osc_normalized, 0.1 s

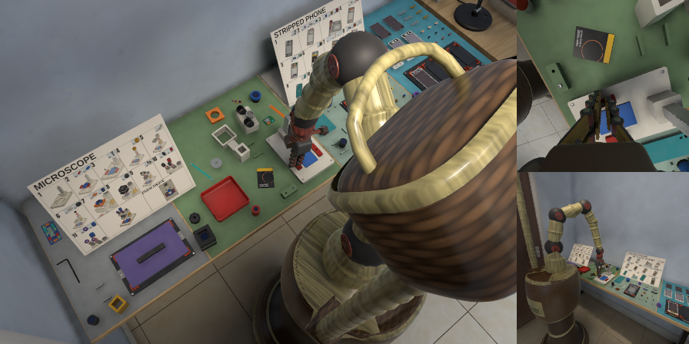R 393 -211 848, 0 0 -100, 87 -49 0, 7. Base. Camera 42 404 2092, 29 -35 -89, -73 -68 3

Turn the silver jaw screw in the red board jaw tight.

[0.003, -0.012, 0.000, -0.002, 0.001, -0.341, 1.00, 0.000, 0.000, 0.000]
